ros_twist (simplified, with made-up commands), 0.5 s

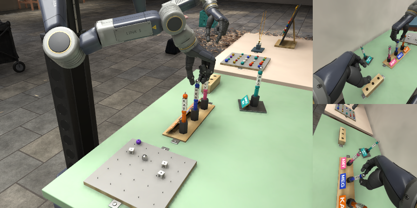R 521 -20 147, 0 0 -100, 52 86 0, 20, tips 14 29 125, 24 64 126, 6 64 125, -10 40 66, -21 39 59. L 451 302 205, 1 -41 -91, -93 33 -15, 18, tips 15 -23 124, 15 -71 126, 6 -43 74, -10 -40 66, -21 -39 59. Base. Camera 824 -792 487, -45 76 -47, 86 51 0

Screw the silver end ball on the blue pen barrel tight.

right_twist: {linear: {x: 0.003, y: -0.001, z: 0.000}, angular: {x: 0.00, y: 0.00, z: 1.69}}
right_gripper: {position: 0.020}
right_thumb: {thumb_x: 0.000, thumb_y: 0.000, thumb_z: 0.000}
right_index: {index_x: 0.000, index_y: 0.000, index_z: 0.000}
right_middle: {middle_x: 0.000, middle_y: 0.000, middle_z: 0.000}
right_ring: {ring_x: 0.000, ring_y: 0.000, ring_z: 0.000}
right_little: {little_x: 0.000, little_y: 0.000, little_z: 0.000}
left_twist: {linear: {x: 0.000, y: 0.000, z: 0.000}, angular: {x: 0.00, y: 0.00, z: 0.00}}
left_gripper: {position: 0.018}
left_thumb: {thumb_x: 0.000, thumb_y: 0.000, thumb_z: 0.000}
left_index: {index_x: 0.000, index_y: 0.000, index_z: 0.000}
left_middle: {middle_x: 0.000, middle_y: 0.000, middle_z: 0.000}
left_ring: {ring_x: 0.000, ring_y: 0.000, ring_z: 0.000}
left_little: {little_x: 0.000, little_y: 0.000, little_z: 0.000}
cmd_vel: {linear: {x: 0.000, y: 0.000}, angular: {z: 0.000}}
